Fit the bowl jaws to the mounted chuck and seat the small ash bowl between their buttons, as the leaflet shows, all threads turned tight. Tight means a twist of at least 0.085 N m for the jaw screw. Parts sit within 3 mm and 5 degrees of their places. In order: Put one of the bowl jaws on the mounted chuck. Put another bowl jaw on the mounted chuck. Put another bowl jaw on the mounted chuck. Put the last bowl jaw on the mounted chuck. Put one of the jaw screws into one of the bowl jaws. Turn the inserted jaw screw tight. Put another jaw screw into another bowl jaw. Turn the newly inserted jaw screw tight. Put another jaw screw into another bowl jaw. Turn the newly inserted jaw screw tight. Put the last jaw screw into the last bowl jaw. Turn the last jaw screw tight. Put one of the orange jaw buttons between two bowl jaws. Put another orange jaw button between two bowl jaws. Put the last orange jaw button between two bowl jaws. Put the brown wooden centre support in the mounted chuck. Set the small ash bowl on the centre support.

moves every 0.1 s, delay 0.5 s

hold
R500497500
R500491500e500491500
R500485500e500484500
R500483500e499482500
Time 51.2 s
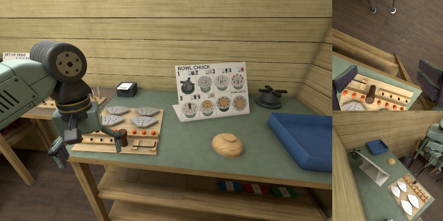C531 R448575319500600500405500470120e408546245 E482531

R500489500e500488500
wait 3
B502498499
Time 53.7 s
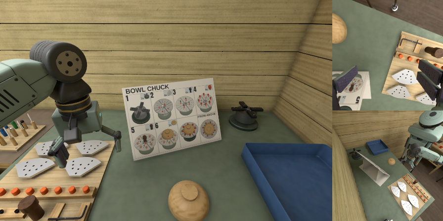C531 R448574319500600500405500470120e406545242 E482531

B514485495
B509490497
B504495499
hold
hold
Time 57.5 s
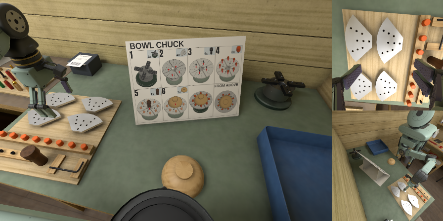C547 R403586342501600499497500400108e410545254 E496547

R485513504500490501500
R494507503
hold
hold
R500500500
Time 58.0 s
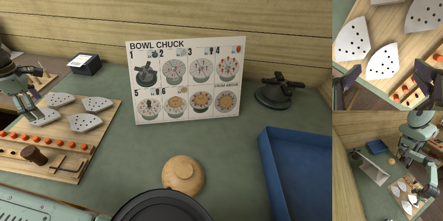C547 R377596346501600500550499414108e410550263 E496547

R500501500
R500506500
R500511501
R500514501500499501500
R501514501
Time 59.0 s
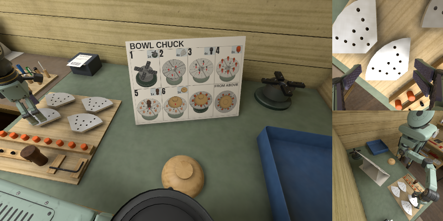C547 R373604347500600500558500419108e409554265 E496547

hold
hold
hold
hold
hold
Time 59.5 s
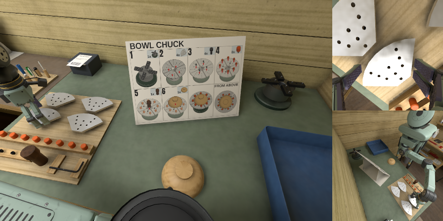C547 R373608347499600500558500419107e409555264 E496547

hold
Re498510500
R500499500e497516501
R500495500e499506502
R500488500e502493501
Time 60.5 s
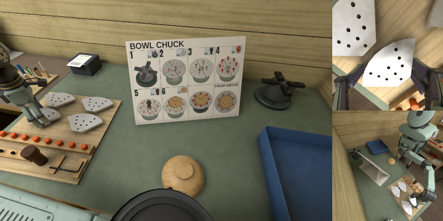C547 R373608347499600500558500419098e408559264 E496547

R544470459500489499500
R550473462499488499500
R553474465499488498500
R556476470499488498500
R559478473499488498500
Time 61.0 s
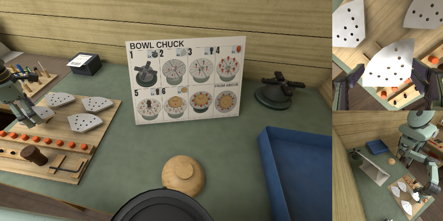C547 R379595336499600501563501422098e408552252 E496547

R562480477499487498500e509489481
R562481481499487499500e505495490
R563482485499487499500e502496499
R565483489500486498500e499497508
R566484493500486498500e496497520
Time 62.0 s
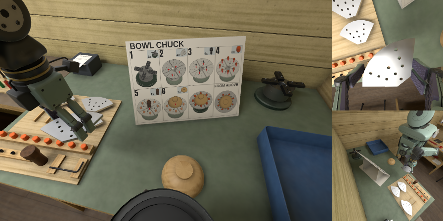C547 R440571307498600501591502459098e416538224 E496547

R567492514499488499500e518486573
R567493517500488499500e528480566
R567493520500488499500e535481566
R565494522501488498500e539492570
R564496525501488498500e544501571
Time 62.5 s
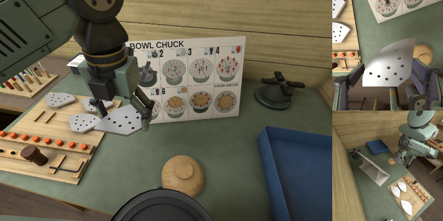C547 R475564308498600501598502482098e414534249 E496547

R565498527500489499500e551504567
R564499529500489499500e556506559
R562500531501489499500e557505548
R562502533501490499500e559510544
R561504534501490499500e558507534
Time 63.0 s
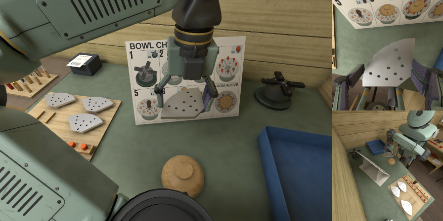C547 R510561317498600500600502505098e430526287 E496547

R559506535501490499500e557502523
R559507538502490499500
R556509539502491499500
R555511540501491499500
R553515541501492499500
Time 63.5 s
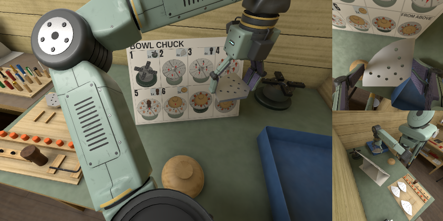C547 R544561333499600499597502525098e460528317 E496547

R551519542502492499500
R548524543502492499500
R544529542502494499500
R534531536502495499500
R524530528
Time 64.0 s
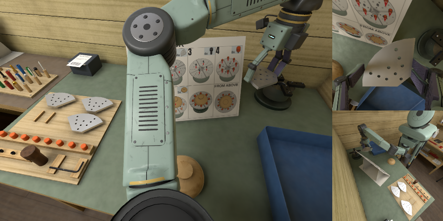C547 R574565353498600499591502542098e493530326 E496547

R514526519502498499500
R508522511
R503513506
hold
hold
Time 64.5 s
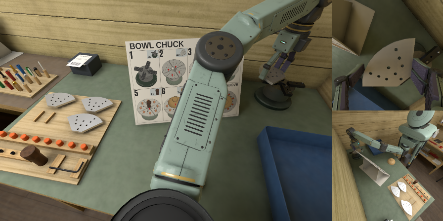C547 R597578374499600499585502553098e525541326 E496547

hold
hold
R501499500
R501499502
R500499504500501501500
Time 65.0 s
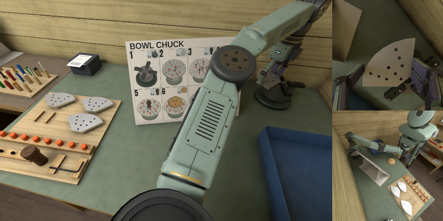C547 R601587380500600500584500554098e532547325 E496547

R500501503
R501504501
R500505501
R500505500
R500504500
R500503500
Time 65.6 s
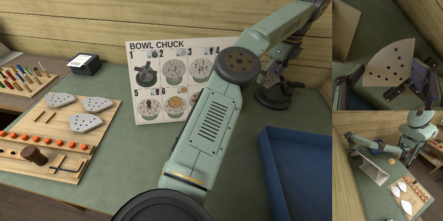C547 R601587381499600500585500553098e534547324 E496547

hold
hold
R500500500
hold
hold
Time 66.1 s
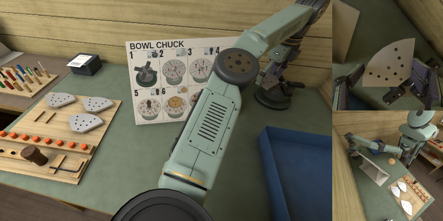C547 R601589381499600500585500553098e534548325 E496547

hold
R500500500500500500510
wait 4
R500496500
R499490499
R497483493
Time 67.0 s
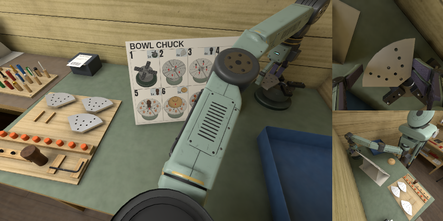C547 R601589381499600500585500553107e534548325 E496547

R492477485
R483470475500499500500
R474466468499498499487
R463468464499497499500
R455472463499496500500
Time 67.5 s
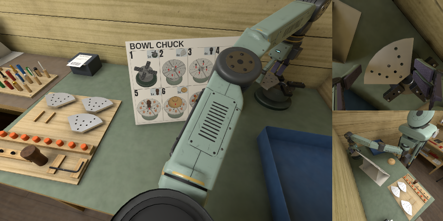C547 R601586381499600500585500553108e534547324 E496547

R449477464499495500500
R447483468498495501500e440490496
R442487470498494501500e440500497
R440491473498494500500e440502493
R439493476498494500500e440499486
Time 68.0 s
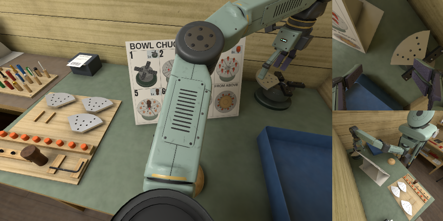C547 R588571365500600501583499556102e513535327 E496547

R438495478498493501500e441499481
R437498480499493501500e442503478
R436500482499493501500
R437502485498494500500
R434503487498493501500
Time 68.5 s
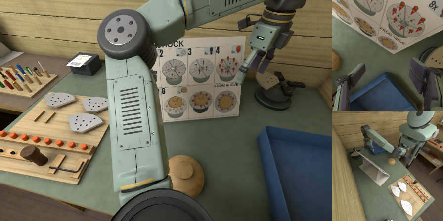C547 R558563349500600501577499564095e478530324 E496547

R435504489499493501500e451509461
R436506492499493501500
R436507494499493500500
R435508496499493500500e464512454
R434509498499493501500e470501446
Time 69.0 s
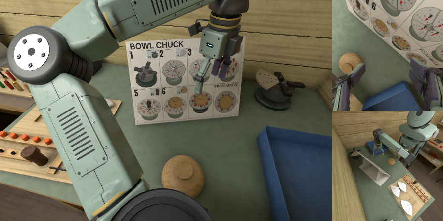C547 R524563339500600501568499573095e447532311 E496547

R435509500499493501500e476501449
R435510503500493501500e481500451
R436512505500493500500e485505460
R435513507500493501500e489506466
R436514509500493501500e494501471
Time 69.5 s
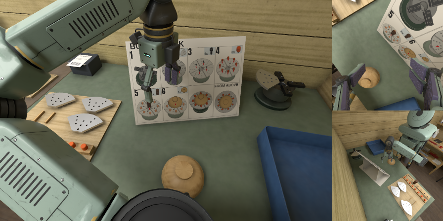C547 R489566335500600500558499582095e423539288 E496547

R437514511500492501500e495503478
R439513513501492501500
R438515516501493501500
R438517518500493501500
R440518520500493501500
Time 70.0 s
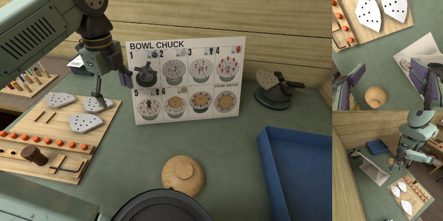C547 R454573338500600500547500589095e413541264 E496547

R441518522501493501500
R442518525501493501500
R444519527501493501500
R447520530501493501500
R451520531501494501500
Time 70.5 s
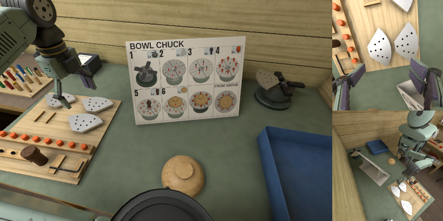C547 R421581345500600499534501594095e411545259 E496547

R461518529500495502500
R469517526500496502500
R480514521501497502500
R489511516
R496506509
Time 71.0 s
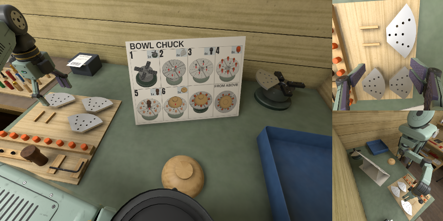C547 R391591359501600500521500598095e412551272 E496547

hold
hold
hold
R500506502
R500512503
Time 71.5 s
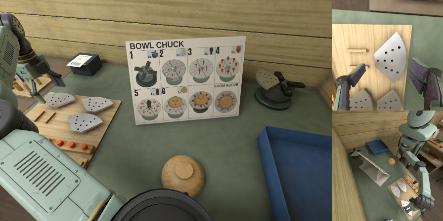C547 R378598369500600500516500599095e418555290 E496547

R500516503
R500515502
R500513501
R500510500
R500507500
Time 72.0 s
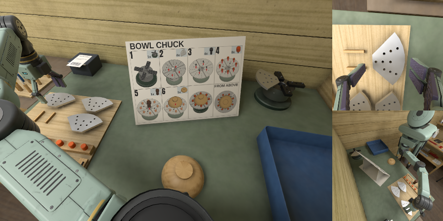C547 R378600370499600500516500599095e418556291 E496547

R500504500500500500479
hold
hold
hold
hold
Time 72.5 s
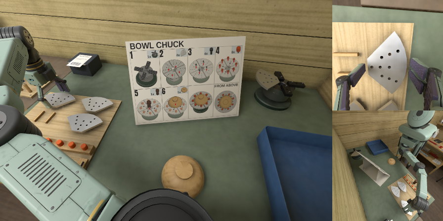C547 R378607371499600500516500599095e417559290 E496547

hold
R500499500
R500494500
R501487499500501500500
R504479495500502500500
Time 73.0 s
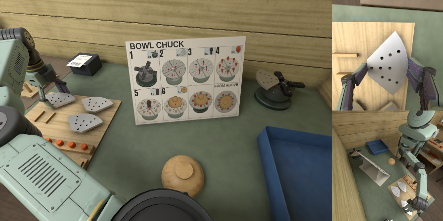C547 R378607371499600500516500599085e417560290 E496547

R509473489500504500500
R521469480500510499500
R534468472500516499500
R546471468500520500500
R552475469499523499500
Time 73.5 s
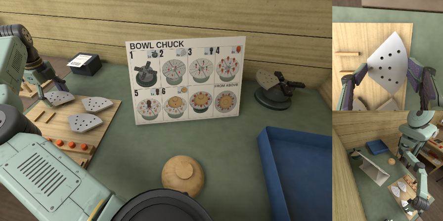C547 R378604370499600500517500599084e417558290 E496547

R556480472499524498500e497483467
R558483473499525498500e499483472
R562485474499526499500
R563486476499526499500
R563489479499526499500
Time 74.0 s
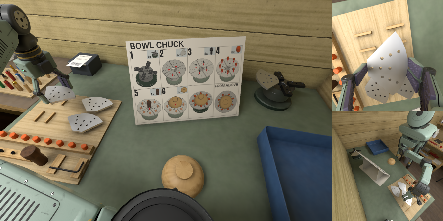C547 R395589358498600501542500591084e412550273 E496547

R562490481499525499500
R565491482499527499500
R565491484499527499500
R567492487499527498500
R567493489499526498500
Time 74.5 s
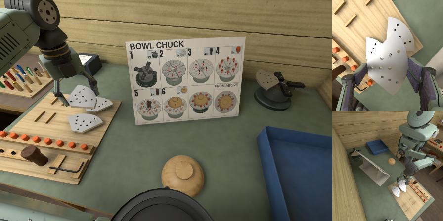C547 R427581344498600501578501562084e411544258 E496547

R568494490499527499500
R567495492500527499500
R566496494500526499500
R568496496500526499500e523497551
R568497498500526499500e529501557
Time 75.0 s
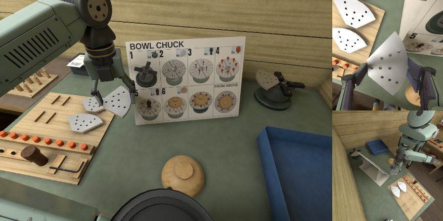C547 R462576335499600500598501518084e413541262 E496547

R569498500499526499500e536498556
R566498501499525499500e542494550
R567498503500525499500
R568499505501526499500
R568500507500526499500
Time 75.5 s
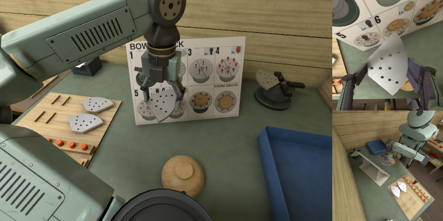C547 R497574332499600500595501469084e421537283 E496547

R567501509500525499500
R567502511500524499500
R568503513501524499500
R567503515501524498500
R564504517501523498500
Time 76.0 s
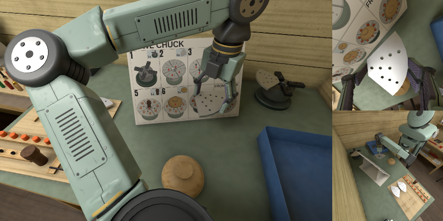C547 R533573333499600500570501429084e445533310 E496547

R563505519501523499500
R564507521501523499500
R563508524501522499500
R559510527501520499500
R554512528501518499500
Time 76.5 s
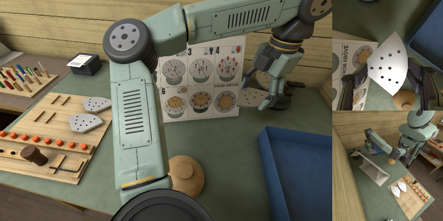C547 R569575340499600499532500405084e479534327 E496547

R545514528501515499500
R533513526502510499500
R521512522502506499500
R511510516501503499500
R504506510
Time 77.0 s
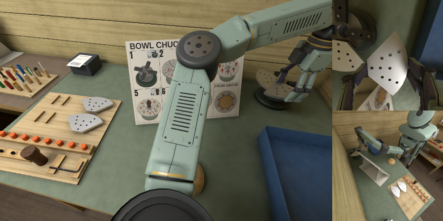C547 R601579352499600499492499400084e514540329 E496547

R501502504
R500499501501500500500
R500499500
hold
R500500499
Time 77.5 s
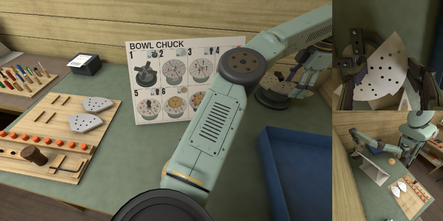C547 R614585363499600499478499402084e537547323 E496547

R501501499
R501502499500499499500
R500504499
R499505500500500500500
R500507501
hold
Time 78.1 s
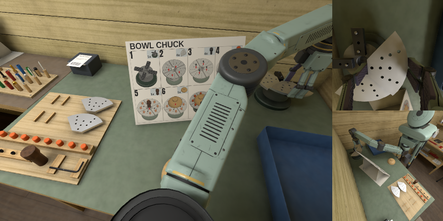C547 R615586363500600500478500402084e537547323 E496547

R500502501
hold
hold
E497501
E482505
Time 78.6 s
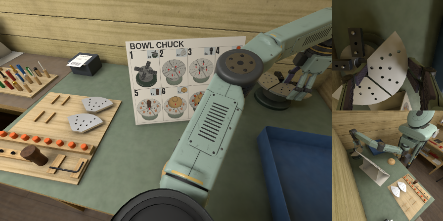C547 R615588363500600500479500402084e536548324 E496547

E455512
E421522
E390530
E366537
E353540
E352540
E364537
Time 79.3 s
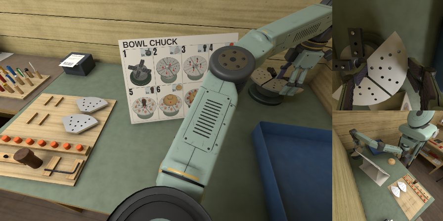C548 R606588371500600500485500401084e530548327 E492548

E386531
E418523
E453513
hold
hold
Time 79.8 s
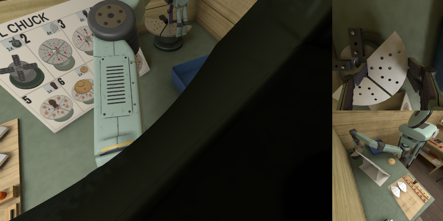C560 R478584411500600500558500418084e454544326 E449560

hold
hold
hold
hold
E503499
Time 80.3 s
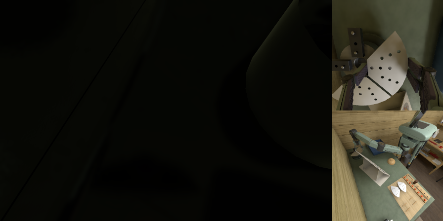C566 R418582396500600500583500444084e424542308 E428566

E520494
E548486
E582476
E612466
E634460
E647456
E648456
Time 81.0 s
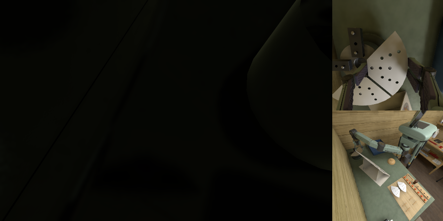C565 R423583398500600500581500441084e427543310 E430565

E637459
E615465
E584475
E549485
hold
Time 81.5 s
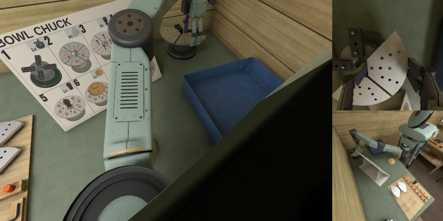C554 R536586405500600500528500404084e486546333 E468554

hold
hold
hold
hold
hold
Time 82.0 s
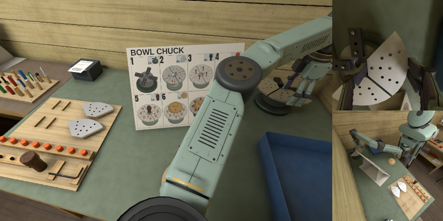C545 R617589361500600500477500403084e537549323 E497545

R500500500
hold
hold
hold
R500500500500500500510
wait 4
R500496500
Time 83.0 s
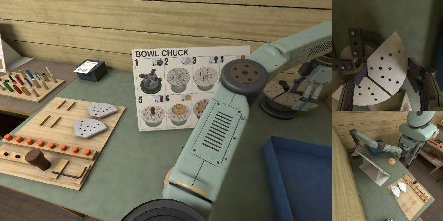C545 R619589358500600500476500403084e539549322 E498545

R499490500
R494484495
R486481488500501500513
R471479482500503500500
R458478478500504500500
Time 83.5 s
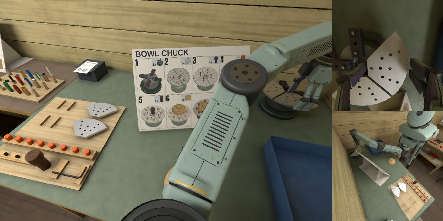C545 R619589358500600500476500403094e539549322 E498545

R447479476499505500500
R442480476499506500500
R440483479499506501500
R438484480499506501500
R438486483498506501500
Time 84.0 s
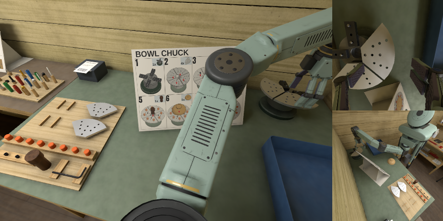C545 R610579353500600501473501404102e530544324 E498545

R437487485498506501500
R437489487498506501500
R435490488499507501500
R435491491499507501500
R435491493499507501500e444500476
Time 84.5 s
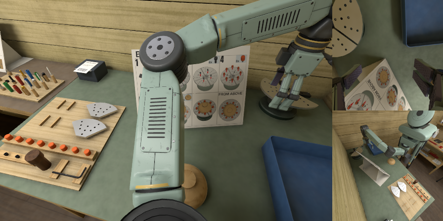C545 R578570341501600502463502407107e496537329 E498545

R434492495499507501500e443498469
R434493496499507501500e446497463
R434495500499507501500e449496458
R434496502499507501500e454500457
R435497504499507501500e460500456
